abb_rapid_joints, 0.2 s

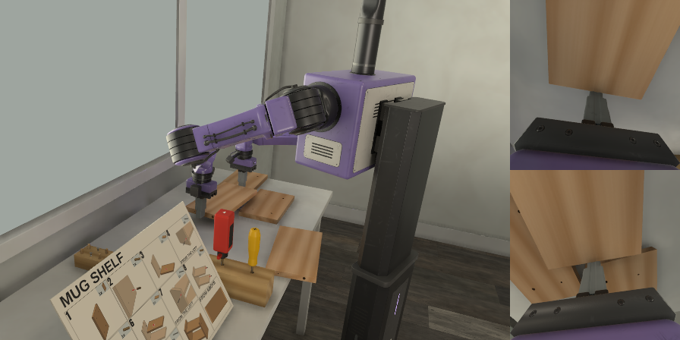R joints 47 18 121 65 14 102 -99, 565 -128 814, 0 -2 -100, 97 26 0, 0. L joints 63 40 86 90 44 84 -43, 484 173 813, -1 2 -100, -96 -27 0, 0. Torso joints 845. Base. Camera -475 1072 1458, 59 -73 -34, -76 -65 7
T_ROB_R: MoveAbsJ [46.7,17.5,121.2,64.5,14.5,102.0,-98.9], vmax, fine, tool0;
T_ROB_R: g_MoveTo 0.0;
T_ROB_L: MoveAbsJ [63.2,39.6,85.9,90.1,43.8,83.7,-43.2], vmax, fine, tool0;
T_ROB_L: g_MoveTo 0.0;
Set_torso [845.1];
Set_base [0.0,0.0,0.0];

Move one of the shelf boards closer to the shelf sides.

T_ROB_R: MoveAbsJ [46.4,17.4,121.5,65.5,15.2,102.2,-98.8], vmax, fine, tool0;
T_ROB_R: g_MoveTo 0.2;
T_ROB_L: MoveAbsJ [63.2,39.3,86.4,90.6,44.0,83.0,-42.9], vmax, fine, tool0;
Set_base [-17.1,1.0,-7.1];
